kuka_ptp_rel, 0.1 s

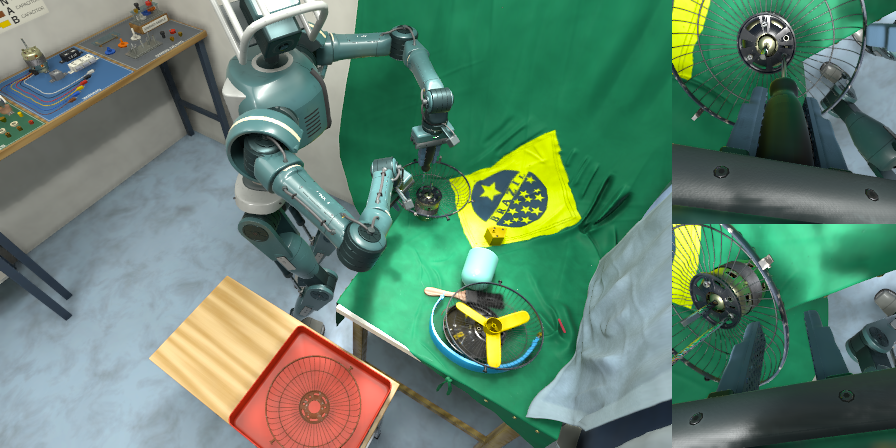R joints 77 41 -102 124 52 -61 -45, 383 -61 895, 28 30 -91, -62 -67 -41, 35. L joints 87 22 -90 95 -93 89 6, 449 43 979, 0 -1 -100, -92 -38 0, 29. Torso joints 435. Base. Camera 328 -888 1820, -11 61 -78, 99 14 -4

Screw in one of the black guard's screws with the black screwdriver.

L: PTP_REL {A1 -0.14, A2 -0.22, A3 0.15, A4 -0.21, A5 -0.03, A6 0.55, A7 12.67}
L: GRIP(0.0)
